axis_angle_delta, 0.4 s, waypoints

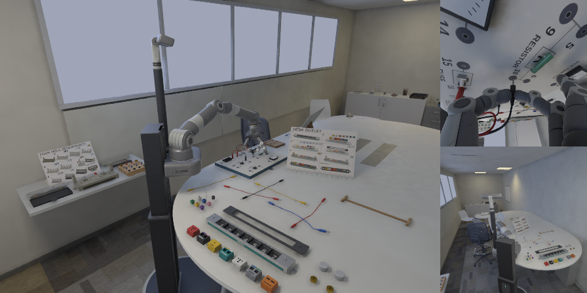R 548 372 63, -9 -56 -82, 91 -37 16, 4, tips 0 -16 158, 30 94 176, 0 11 161, -30 100 174. Base. Camera 197 -1453 798, 5 94 -35, 100 -7 -2

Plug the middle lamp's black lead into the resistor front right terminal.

position: -0.1 -0.3 -0.5; rotation: 0.93 -0.35 0.14 0.1; gripper: 0.0; thumb: 0.0 0.7 -0.4; index: 0.0 0.0 0.0; middle: 0.0 -1.2 -0.7; ring: 0.0 -0.4 0.1
base: 0.0 0.0 0.0
